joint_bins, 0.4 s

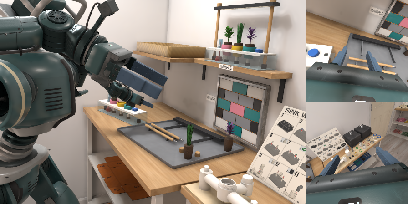R joints 2 112 25 128 -107 48 -123, 480 -304 424, 91 7 -40, 8 -100 0, 110. L joints 68 129 -106 128 -10 -41 114, 262 632 144, 64 64 -43, 71 -70 1, 58. Torso joints 357. Base. Camera 574 -815 517, -19 95 -24, 98 20 5

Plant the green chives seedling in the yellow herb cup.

127 129 128 128 128 128 129 255 128 128 128 127 128 128 128 134 128 123 83 97
